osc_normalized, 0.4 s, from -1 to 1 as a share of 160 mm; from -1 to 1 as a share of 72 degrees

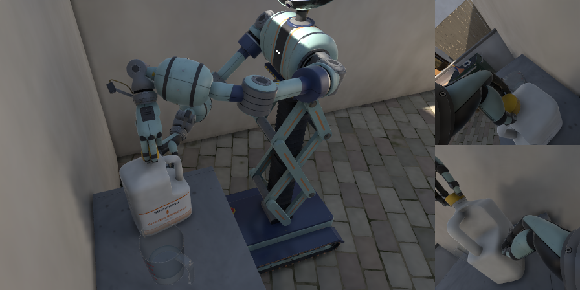R 615 251 113, -1 94 -34, 100 2 1, 0, tips 14 41 124, 21 51 125, 4 49 125, -12 51 122. L 675 342 288, 1 0 -100, -2 -100 0, 41, tips 14 -18 124, 24 -74 125, 6 -74 125, -10 -43 56. Camera 694 1029 902, -22 -71 -67, -95 31 -1

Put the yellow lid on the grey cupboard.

[0.000, 0.000, 0.000, 0.000, 0.000, 0.000, 1.00, 0.000, 0.000, 0.000, 0.000, 0.000, 0.000, 0.000, 0.000, 0.000, 0.000, 0.000, 0.000, 0.001, 0.003, 0.052, -0.007, 0.003, 0.152, 0.46, 0.000, 0.000, 0.000, 0.000, 0.000, 0.000, 0.000, 0.000, 0.000, 0.000, 0.000, 0.000]
